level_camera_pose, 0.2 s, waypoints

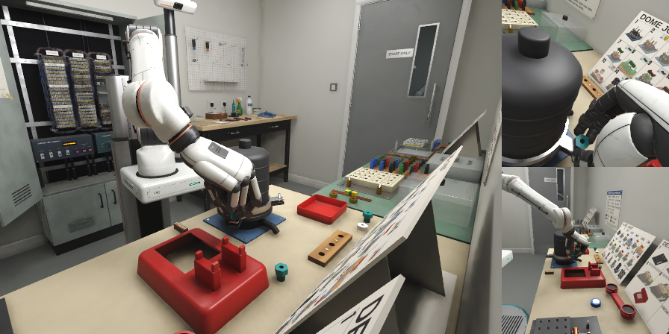R -41 271 564, 4 97 25, 99 0 -17, 17, tips 21 48 176, 34 88 178, 9 86 178, -14 58 85, -30 58 76. Base. Camera 361, 0 29 96, 100 -1 0
R490568391504597525599500483017t500500500i500500500m500500500r500500500l500500500 B500500500

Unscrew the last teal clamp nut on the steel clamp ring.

R490568391491596525595500532002t500501500i499500500m500499500l500501500
